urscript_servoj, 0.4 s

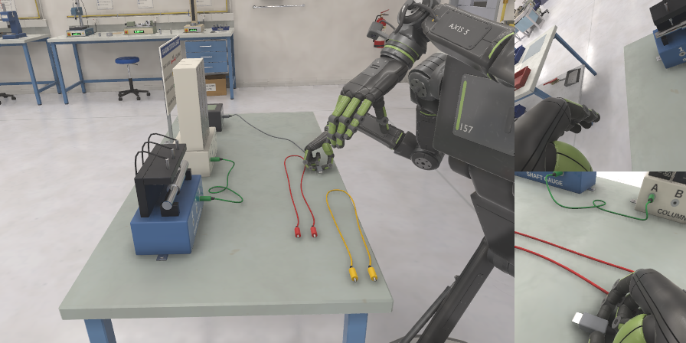R joints -27 15 66 117 70 -87 -10, 220 -473 878, 16 42 -89, 93 -36 0, 4, tips 19 31 106, 19 58 109, 7 43 72, -10 40 63, -21 39 57. L joints 109 16 -76 108 75 -103 87, 426 -11 1188, 0 0 -100, -100 0 0, 96, tips 15 12 123, 21 -106 124, 4 -106 125, -13 -107 122, -28 -104 102. Torso joints 455. Base. Camera 885 579 1446, -36 -84 -41, -91 40 -3
servoj([-0.4750, 0.2620, 1.1580, 2.0389, 1.2279, -1.5197, -0.1731]) # right
rq_move(244) # right
set_thumb([0.019, 0.031, 0.106]) # right
set_index([0.019, 0.058, 0.109]) # right
set_middle([0.007, 0.043, 0.072]) # right
set_ring([-0.010, 0.040, 0.063]) # right
set_little([-0.021, 0.039, 0.057]) # right
servoj([1.8965, 0.2878, -1.3323, 1.8794, 1.3175, -1.7962, 1.5267]) # left
rq_move(0) # left
set_thumb([0.015, 0.012, 0.123]) # left
set_index([0.021, -0.106, 0.124]) # left
set_middle([0.004, -0.106, 0.125]) # left
set_ring([-0.013, -0.107, 0.122]) # left
set_little([-0.028, -0.104, 0.102]) # left
set_torso([0.455])
set_base([0.000, 0.000, 0.0000])

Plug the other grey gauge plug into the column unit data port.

servoj([-0.4666, 0.2987, 1.2004, 2.1028, 1.2071, -1.5439, -0.0219]) # right
rq_move(255) # right
set_thumb([0.018, 0.034, 0.104]) # right
set_index([0.020, 0.050, 0.104]) # right
set_middle([0.007, 0.043, 0.067]) # right
set_ring([-0.010, 0.040, 0.060]) # right
set_little([-0.021, 0.039, 0.054]) # right
set_base([0.000, 0.000, 0.0002])
